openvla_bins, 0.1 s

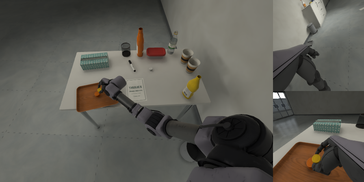R -261 -11 864, -60 60 52, -26 -77 59, 16, tips 16 24 124, 22 65 125, 5 44 66, -12 42 59, -27 39 53. L -383 742 522, -9 52 85, -67 -66 33, 96, tips 15 12 123, 26 -105 124, 5 -106 125, -16 -106 122, -40 -102 103. Base. Head -53 58. Camera 1524, 0 -52 -85

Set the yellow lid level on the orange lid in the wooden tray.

123 131 131 128 128 128 2 128 128 128 128 128 128 128 128 128 128 128 128 128 128 128 128 128 128 128 128 128 255 128 128 128 128 128 128 128 128 128 128 128 128 128 128 128 128 128 128 128 128
